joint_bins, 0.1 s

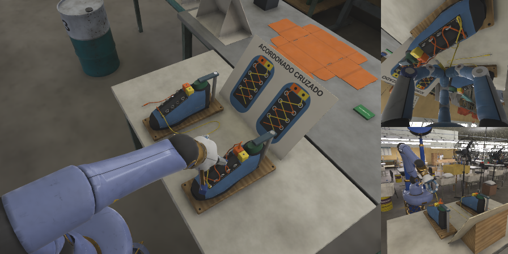R joints 80 16 85 119 -4 27 -117, 533 37 200, 51 25 -82, -49 87 -5, 1, tips 0 -10 132, 10 5 133, -4 2 133. Torso joints 453. Base. Camera 279 -277 856, 31 53 -79, 86 -50 0

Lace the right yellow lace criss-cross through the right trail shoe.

123 132 122 132 122 119 122 0 128 128 128 128 128 128 128 128 128 128 128 128 128
